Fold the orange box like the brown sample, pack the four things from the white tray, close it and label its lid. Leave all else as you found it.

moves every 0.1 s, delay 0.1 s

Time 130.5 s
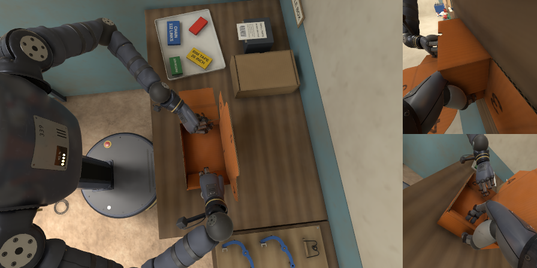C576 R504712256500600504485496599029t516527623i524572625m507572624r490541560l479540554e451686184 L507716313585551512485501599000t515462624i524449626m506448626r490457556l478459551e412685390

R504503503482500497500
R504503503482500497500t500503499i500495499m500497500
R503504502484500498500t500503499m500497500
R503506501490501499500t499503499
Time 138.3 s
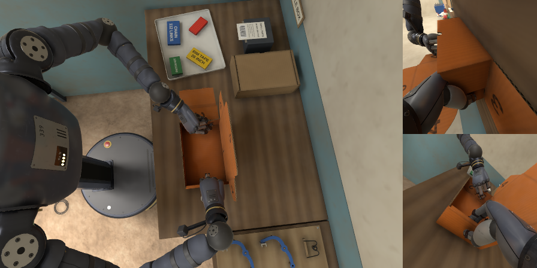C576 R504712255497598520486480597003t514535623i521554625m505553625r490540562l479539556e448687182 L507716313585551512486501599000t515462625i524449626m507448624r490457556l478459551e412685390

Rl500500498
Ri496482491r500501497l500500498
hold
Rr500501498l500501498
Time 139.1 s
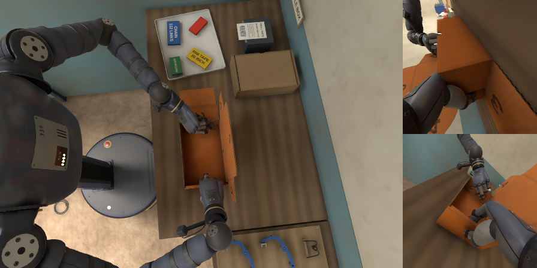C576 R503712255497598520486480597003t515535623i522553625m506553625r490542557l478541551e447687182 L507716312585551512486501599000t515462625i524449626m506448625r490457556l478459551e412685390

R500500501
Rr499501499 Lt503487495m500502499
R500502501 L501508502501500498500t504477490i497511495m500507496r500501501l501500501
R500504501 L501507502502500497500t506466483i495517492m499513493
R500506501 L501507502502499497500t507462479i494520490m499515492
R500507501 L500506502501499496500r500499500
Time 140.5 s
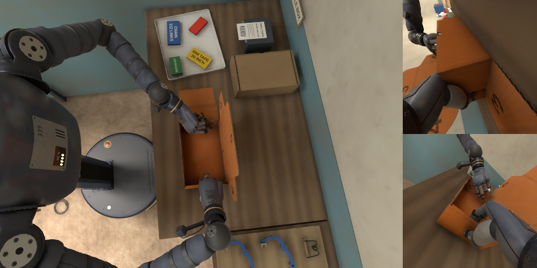C576 R503713255499598521486479597003t515535623i522553625m505553624r490543556l478542551e447688182 L507716313586549512486500599000t515460624i524448626m505448625r490457556l478459551e411685390

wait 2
R500523502 L502506501
R500526502e496511503 Le495509499
R500529502e496514503 Le496511500
R500531501e496514503 L502507501
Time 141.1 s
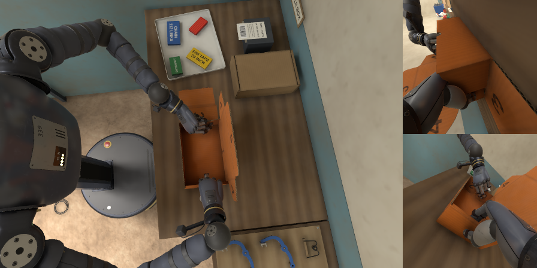C576 R504714255499598521485479597003t515535623i522553625m505553624r490543556l478542551e447689182 L507715313586549512485500599000t515460624i524448626m505449625r490457556l478459551e412686390

hold
L503507501
hold
hold
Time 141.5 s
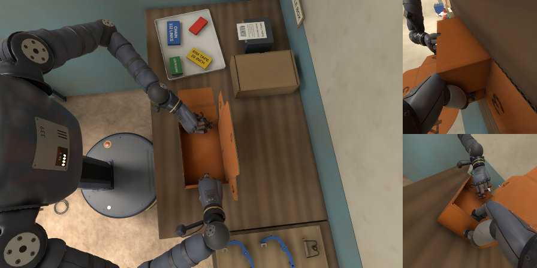C576 R504714256501598522485479596003t515535623i522553625m505553624r489543555l478542551e447691182 L506715313586549513485500599000t515460624i524448626m505449625r490457556l478459551e412687391

hold
R500524500497500504500t502518494i499491497m500491496
R500518500495500504500t500499500i500499500m500499500 Lt505464479
R500512500494501503500t500498500i500501500m500501500
R500507500494501503500t500497500i500502500m500502500r500500501
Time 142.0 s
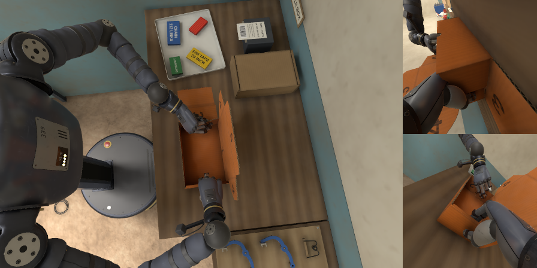C576 R504714256500598518485482597005t515534623i522554626m504554625r490543555l478542551e448690182 L506715313586549512485501599000t515460624i525448626m505449625r490457556l478459551e412687391

R500501500494500502500t500497500i500504500m500504500
R500495500495500502500t500493500i500511500m500510500r500499502l500499501
R500490500497500501500i501511500m501511500r500498506l501497503
R501487500t500496501i501508500r500499504l500499504
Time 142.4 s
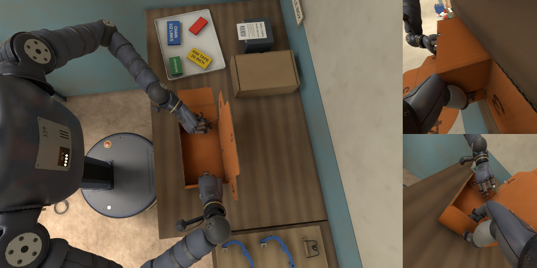C576 R503713256499599511485489598014t515530623i522559625m504559625r490543556l478542551e450689183 L507715312586549512486501599000t515460624i525448626m505449625r490457556l478459551e412687391

R501487500i501503500m502504500r500500505l501499503
R501487500r500499505l501500502
R501481500l500500503 Lt504464480i493522488m500515490
R501475500r500499503l500500503
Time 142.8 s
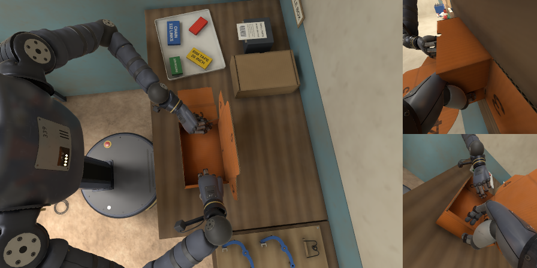C576 R503707255499599510485490598026t515526624i523567625m506567625r490541562l478540555e452687182 L507715312586549512486501599000t515460624i525448626m505449625r490457556l478459551e411687391

R500473501r500500502
R501475501l501500502
R501485500
R501495500
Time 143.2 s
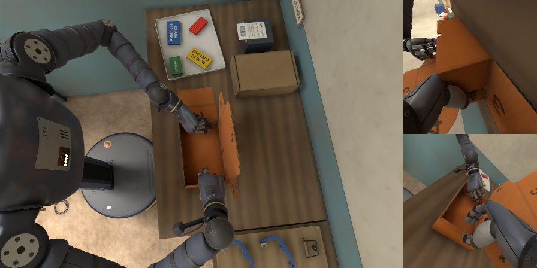C576 R503696255499599510485490598026t515526624i523567625m506567625r490540566l478540558e455683182 L507715312586549512486501599000t515460624i524448626m505449624r490457556l478459551e412687391

hold
Rl500499501
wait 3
R502501501
hold
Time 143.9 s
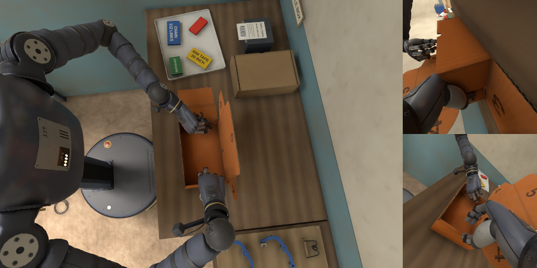C576 R503695255499599510486489598026t515526624i523567625m506567625r490541566l478539560e456682183 L507715312586549512486501599000t515460624i524448626m505449624r490457556l478459551e412687391

R501501500
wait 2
R500503509498502500500t500498500i501503500m500503500 Lt501481492i497512495m500508495
R500505517496504500500 Lt500499500i500501500m500501500
R500506523495506500500 Lt500501500i500498500m500499500
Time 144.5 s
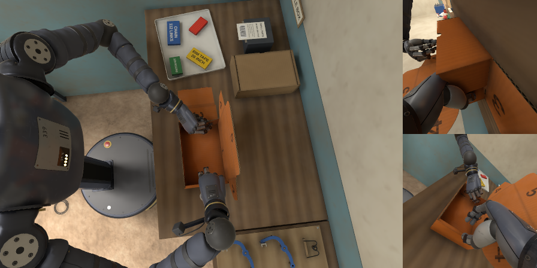C576 R503695257499600509487491599027t515526624i523567625m506568625r490541566l478539560e456683183 L507715312586549512486501599000t515460624i524448626m505449624r490457556l478459551e412687391

R500506525495507500500i500501500 Lt500502500i499497500m500497500
R500506524495506499500 Lt500503499i500495500m500496499
R500505520496505499500 L503506502t500507500i500489500m500491500r500501502l500501501
R500503512 L502501502t500516500i499486500m500485501r501503503l501502505
